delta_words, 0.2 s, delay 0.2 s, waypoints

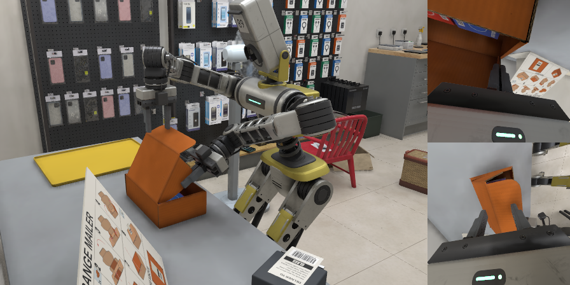R -167 363 1136, 0 100 0, 84 0 54, 52. L -79 487 1006, -71 50 -50, 59 3 -81, 2. Base. Camera 602, 0 34 94, 100 -1 0

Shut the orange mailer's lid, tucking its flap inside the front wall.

R left 1 down 34 tipaway 0 L down 1 tipaway 0 close 2 B500500500
